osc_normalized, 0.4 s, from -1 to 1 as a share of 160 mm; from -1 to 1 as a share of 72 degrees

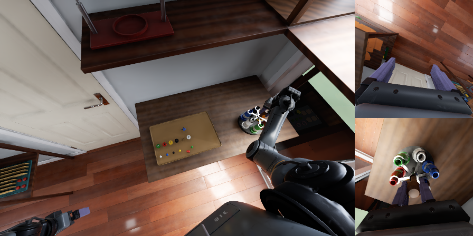R 238 -720 181, 0 0 -100, 92 40 0, 30. L 301 438 252, 0 0 -100, 0 100 0, 94. Base. Head -31 66. Camera 211 -31 943, 35 -22 -91, -52 -85 0

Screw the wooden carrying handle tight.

[-0.003, 0.001, -0.001, 0.000, 0.000, -0.658, 0.99, 0.000, 0.000, 0.000, 0.000, 0.000, 0.000, -1.00, 0.000, 0.000, 0.000, 0.000, 0.000]
